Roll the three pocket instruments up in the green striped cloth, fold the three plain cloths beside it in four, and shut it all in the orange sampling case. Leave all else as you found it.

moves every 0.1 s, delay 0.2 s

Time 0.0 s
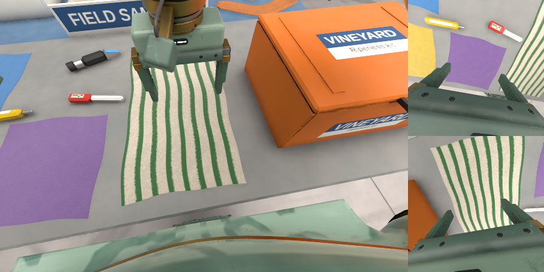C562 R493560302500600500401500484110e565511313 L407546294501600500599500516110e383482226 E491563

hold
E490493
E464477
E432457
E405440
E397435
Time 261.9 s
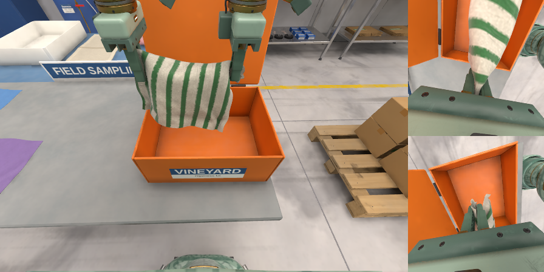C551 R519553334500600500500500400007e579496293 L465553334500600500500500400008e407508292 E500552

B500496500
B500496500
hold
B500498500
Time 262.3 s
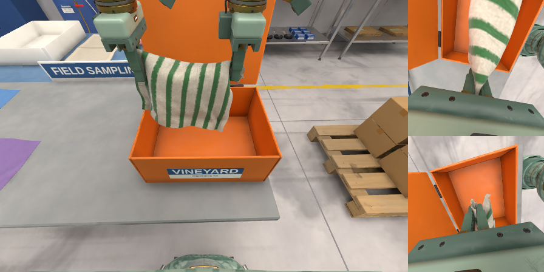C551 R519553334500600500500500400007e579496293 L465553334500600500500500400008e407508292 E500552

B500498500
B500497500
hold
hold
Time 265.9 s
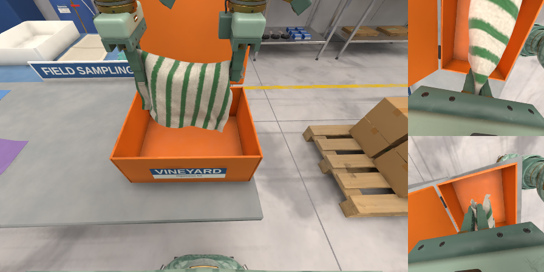C551 R519553334500600500500500400007e579496293 L465553334500600500500500400008e407508292 E500552

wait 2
R500506503 L500506503
R499513507 L499513507
R498519510 L498518510
R498521511 L498520511
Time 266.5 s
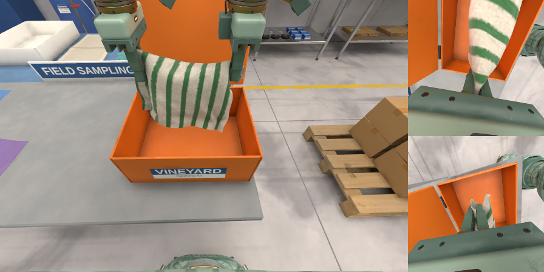C551 R519554335500600500500500400007e579497293 L465554334500600500500500400008e407509293 E500552

R499523510 L499522511
R499524509 L499523510
R499523507 L499523507
R499523505 L499523504
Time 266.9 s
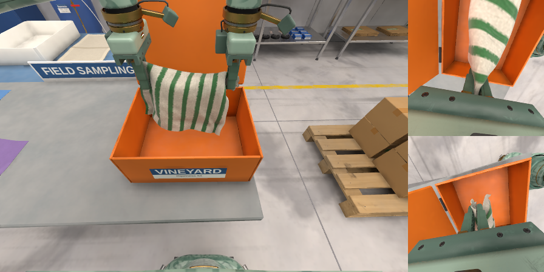C551 R518563339500600500500500400007e577502297 L465563339500600499500499400008e407514295 E500552

R500523502 L500522502
R501522501 L500522502
R501523501 L500523501
R500523501 L500523501
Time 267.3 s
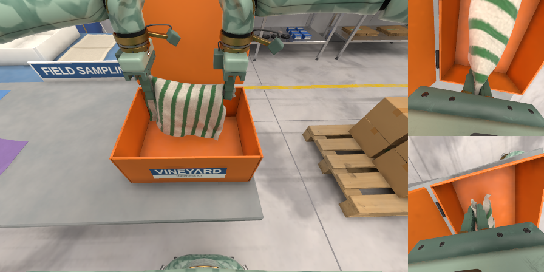C551 R518575341500600500500500400007e577509300 L465574342500600500500500400008e407521297 E500552

R500522501 L500522501
R500520500 L500519500
R500517499 L500517499
R500515497 L500515498
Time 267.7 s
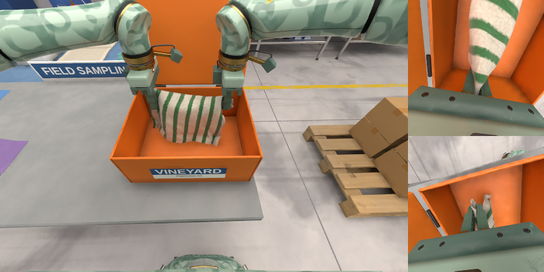C551 R518584342500600500500500400007e577515302 L464584342500600499500499400008e407527298 E500552

R500512495 L500512494
R500511491 L501511491
R499510488 L501510488
R499510486 L501509486
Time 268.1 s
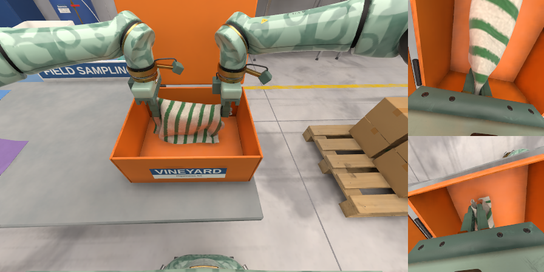C551 R518591341500600500500500400007e577518302 L465591341500600500500500400008e406530298 E500552

R499509485 L501509485
R499508485 L501508485
R500507486 L500507485
R500507486500500499500 L500507486
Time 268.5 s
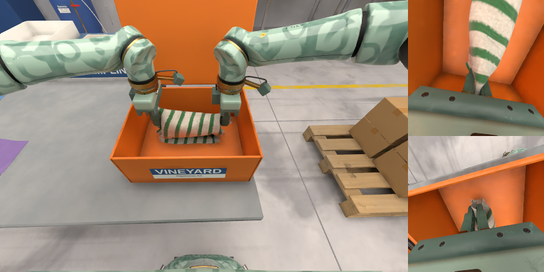C551 R517595335500600500500500400007e579519302 L465595335500600500500500400008e403533297 E500552

R499507485 L501507485500500501500
R499507484500500499500 L501507484
R500506484500500498500 L500506484500500502500
R500505485 L500505485
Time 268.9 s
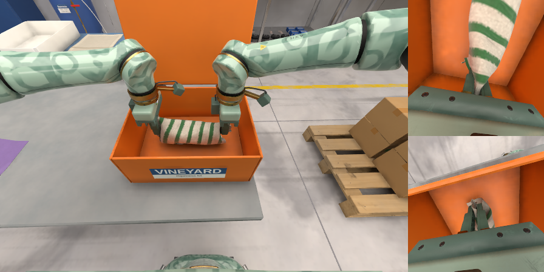C551 R517599329501600500500500400007e580520302 L465599329499600500500500400008e401535296 E500552

R499504486499500499500 L500504486500500502500
R500504487499500499500 L501505487
R500504488500500499500 L501504488500500501500
R499504489500500499500 L501504490
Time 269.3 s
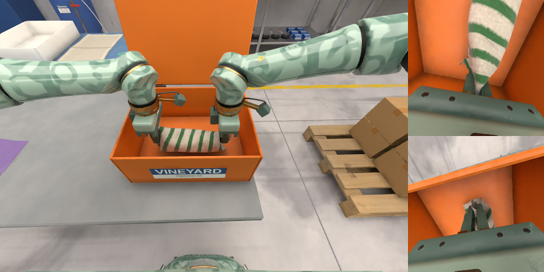C551 R517601323503600500500500400007e580520303 L465601323497600500500500400008e401536295 E500552

R499503491500500499500 L501503491500500501500
R499503492500500499500 L501503492
hold
L500499498
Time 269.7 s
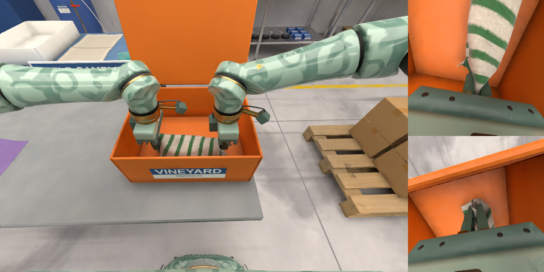C551 R517603319505600500500500400007e580521303 L466603319495600500500500400008e401536295 E500552

hold
R500499499
hold
hold
R500500500 L501501499
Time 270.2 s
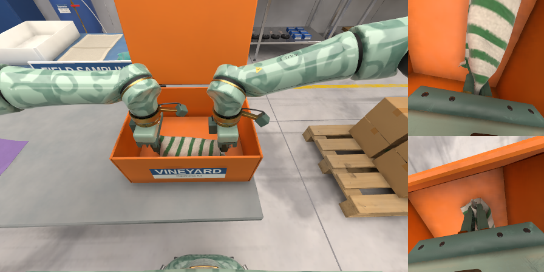C551 R517604318505600500500500400007e579521303 L466604319495600500500500400008e400537295 E500552

R499502500 L501502499500500501500
R499503499500500499500 L501503499
R498504499 L502503500
R498504499 L502504500
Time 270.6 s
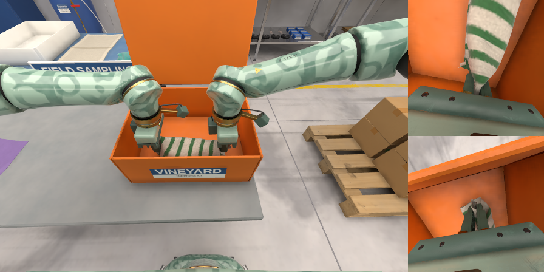C551 R516605319505600500500500400007e579521303 L466605318494600500500500400008e401537296 E500552

R498504500 L502504500
R499504500 L502504499500500501500
R498504499 L501504499
R498503499501500499500 L501503499
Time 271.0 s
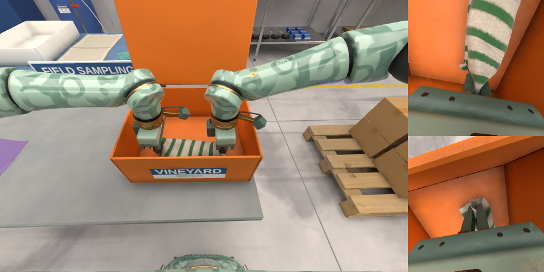C551 R516607319506600500500500400007e578523304 L467607319494600500500500400008e402538296 E500552

R498502499 L501503499
hold
R500500500
hold
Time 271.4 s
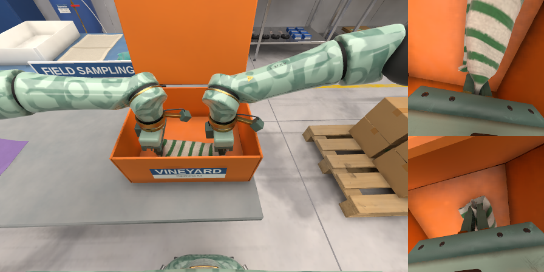C551 R515608318507600500500500400007e576523304 L467608319493600500500500400008e403539296 E500552

hold
R500499499500500500506 L500499499500500500510
R501499499500500500513 L500499499500500500512
L499500500
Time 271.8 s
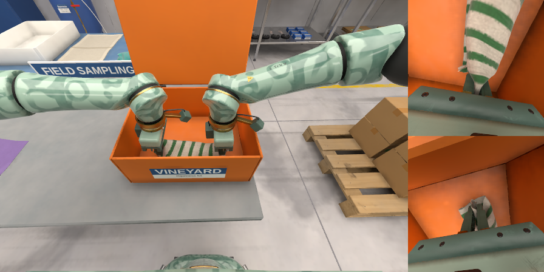C551 R516608319507600500500500400013e576523304 L467608319493600500500500400008e403539296 E500552

R502500500500500500504 L498500500500500500504
R502500500
R502499499500500500503 L498499499500500500503
R502499499 L498499499
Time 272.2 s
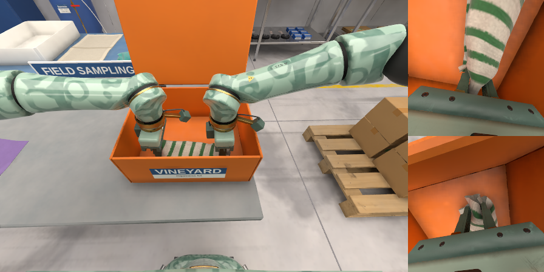C551 R516608319507600500500500400024e577523304 L466608319493600500500500400024e402539296 E500552

R502498499500500500504 L498498499500500500503
R502498500 L498498500
R502498500500500500503 L498498500500500500504
R502499500 L498499499
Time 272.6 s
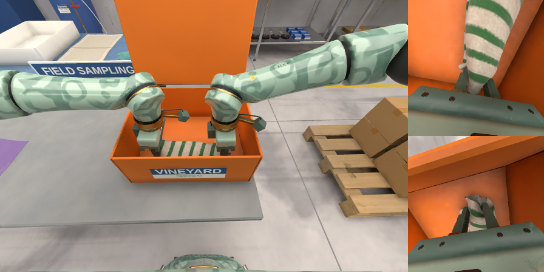C551 R517608319507600500500500400031e578523304 L465608319493600500500500400030e402539296 E500552

R502499499 L498499499
hold
hold
hold
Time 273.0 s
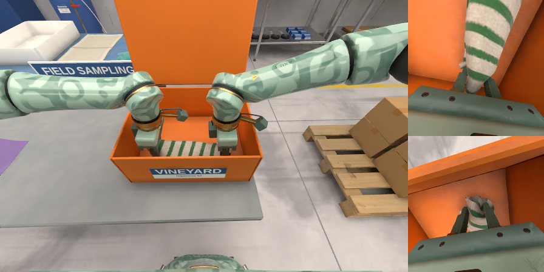C551 R518607319507600500500500400034e578523303 L465607319493600500500500400034e401538295 E500552

R500495500500500501500 L500495499
R501490500 L500490499500500499500
R501487499500500501500e504490497 L499487499
R501486498500500501500e503490497 L499486500500500499500
R501485499500500502500e507490496 L498484500500500498500
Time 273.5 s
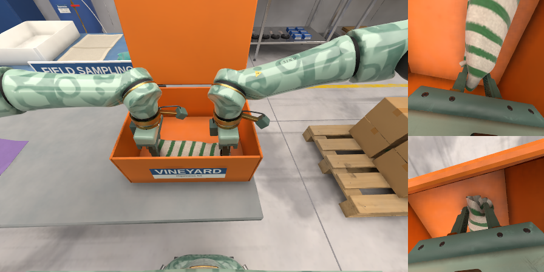C551 R518604319506600500500500400034e580521303 L464604318494600500500500400034e400537295 E500552

R502483500 L498483500
R502481500500500501500 L498481499500500499500
R502478500500500501500 L498479499501500499500
R503475499 L497475499500500499500
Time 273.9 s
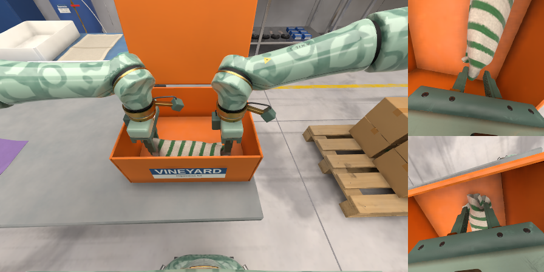C551 R519597319504600500500500400034e582516301 L464597319496600500500500400034e398533293 E500552

R504472500500500501500 L497471501500500499500
R505469500500500502500 L496469501500500499500e495481494
R504467501 L496467501500500499500e496481494
R504466501500500501500 L495466500500500499500e495482493
